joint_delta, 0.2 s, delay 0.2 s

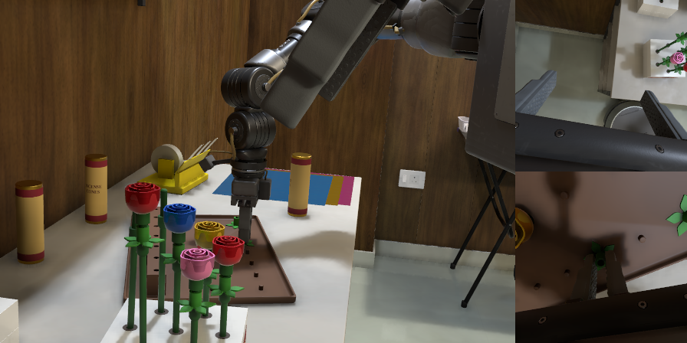R joints 90 72 -123 105 -58 -8 -42, 382 -513 23, 0 1 -100, -29 -96 -1, 13. L joints -30 128 49 122 -56 15 134, 509 312 409, 45 -22 -87, -45 -89 0, 110. Torso joints 783. Base. Camera 617 683 451, -20 -95 -24, -98 19 6

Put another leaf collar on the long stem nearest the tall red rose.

R525506512520465505516496 L500499500500500500500500 B500500500
